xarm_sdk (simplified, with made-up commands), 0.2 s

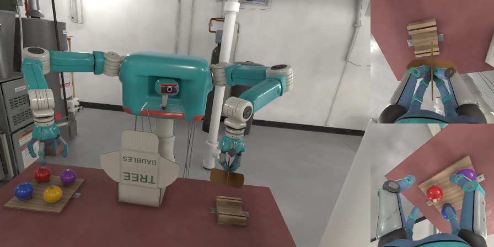R 468 -369 104, -2 -1 -100, 98 20 -2, 88, tips 0 -51 123, 51 0 123, 0 51 123, -51 0 123. L 508 284 148, 0 2 -100, 58 -81 -2, 2, tips 0 7 123, 8 0 123, 0 -8 123, -8 0 123. Base. Camera 1201 130 564, -93 -1 -36, -5 99 9
right.set_servo_cartesian([468.0, -368.8, 104.1, -178.8, 0.2, 101.8])
right.set_gripper_position(595)
right.move_thumb(0.0, -51.0, 123.3)
right.move_index(51.1, 0.0, 123.2)
right.move_middle(0.0, 50.7, 123.3)
right.move_ring(-50.7, 0.0, 123.3)
left.set_servo_cartesian([507.7, 284.4, 148.2, -179.1, -0.6, 35.4])
left.set_gripper_position(13)
left.move_thumb(0.0, 7.4, 123.1)
left.move_index(8.0, 0.0, 122.5)
left.move_middle(0.0, -8.0, 122.5)
left.move_ring(-7.8, 0.0, 122.6)
base.move(0.0, 0.0, 0.0)

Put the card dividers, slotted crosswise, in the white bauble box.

right.set_servo_cartesian([467.7, -368.7, 104.0, -178.8, 0.2, 101.8])
right.move_thumb(0.0, -50.9, 123.4)
right.move_index(50.8, 0.0, 123.2)
right.move_middle(0.0, 50.8, 123.2)
right.move_ring(-50.8, 0.0, 123.2)
left.set_servo_cartesian([502.2, 265.0, 153.6, -179.2, -0.1, 26.4])
left.set_gripper_position(0)
left.move_thumb(0.0, -3.2, 116.8)
left.move_index(-6.0, 0.0, 113.5)
left.move_middle(1.0, 5.6, 114.8)
left.move_ring(5.1, 1.5, 115.1)
